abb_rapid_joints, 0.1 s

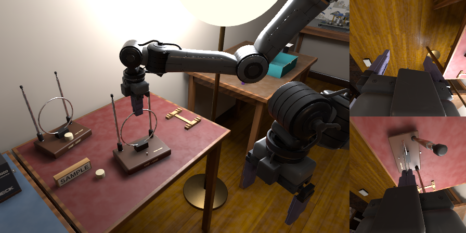R joints 23 16 31 72 1 -100 -37, 486 -562 212, 0 -1 -100, 3 -100 1, 4. L joints 24 -9 -41 89 22 -114 20, 462 -37 280, 0 0 -100, 0 -100 0, 94. Torso joints 772. Base. Camera 804 123 698, -47 -68 -56, -82 57 0
T_ROB_R: MoveAbsJ [22.9,15.7,31.4,72.5,0.7,-99.9,-37.3], vmax, fine, tool0;
T_ROB_R: g_MoveTo 3.9;
T_ROB_L: MoveAbsJ [23.6,-8.7,-40.6,88.7,22.5,-113.9,19.8], vmax, fine, tool0;
T_ROB_L: g_MoveTo 94.0;
Set_torso [771.6];
Set_base [0.0,0.0,0.0];

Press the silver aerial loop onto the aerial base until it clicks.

T_ROB_R: MoveAbsJ [22.8,15.7,31.5,72.0,0.7,-99.3,-37.3], vmax, fine, tool0;
T_ROB_R: g_MoveTo 16.9;
Set_base [0.0,0.1,0.0];
